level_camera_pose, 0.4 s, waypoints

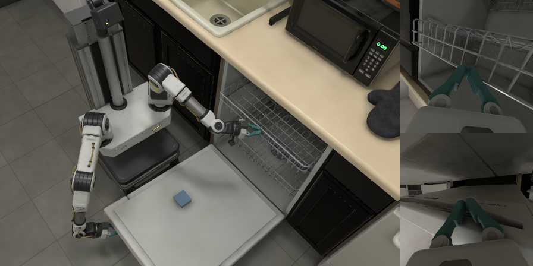R -324 1736 584, 89 43 14, -26 23 94, 0. L 317 1251 878, 98 21 5, -5 0 100, 0. Camera 1918, 4 82 57, 100 -5 0
R419934396589543514474523594000 L579813469598521505495500600000

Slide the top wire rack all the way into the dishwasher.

L592813481598521505495500600000
